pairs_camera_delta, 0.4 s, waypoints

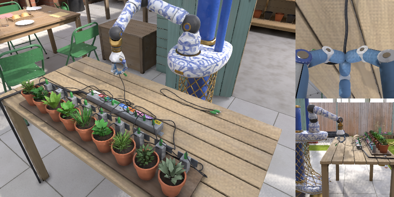R -183 -153 1358, -2 83 56, -100 0 -4, 1, tips 0 -8 133, 8 5 134, -7 4 133. Base. Camera 736, -1 -81 -58

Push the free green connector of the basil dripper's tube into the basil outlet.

position x=+1 y=+39 z=+22 rotation rx=+2.0 ry=-2.1 rz=-3.4 grip=-1 thumb thumb_x=+0 thumb_y=+7 thumb_z=-4 index index_x=-10 index_y=-6 index_z=-7 middle middle_x=+8 middle_y=-5 middle_z=-6 | base forward=+0 left=+0 turn_left=+0.0
